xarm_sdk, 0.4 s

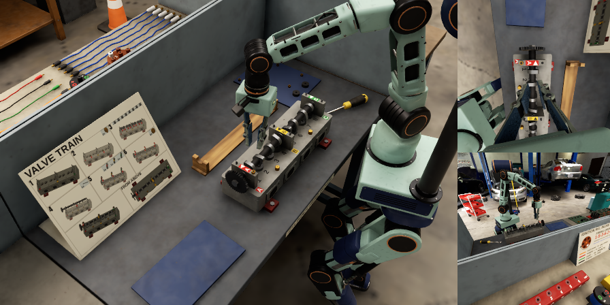R 413 197 220, -1 0 -100, 100 -4 -1, 21. Base. Camera 159 1109 1140, 24 -65 -72, -94 -34 0
arm.set_servo_cartesian([412.6, 197.2, 219.6, -179.3, 0.1, 87.9])
arm.set_gripper_position(131)
base.move(0.0, 0.0, 0.0)

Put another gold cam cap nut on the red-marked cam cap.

arm.set_servo_cartesian([439.5, 103.5, 197.9, -179.3, -0.2, 113.7])
base.move(0.0, 0.2, 0.0)
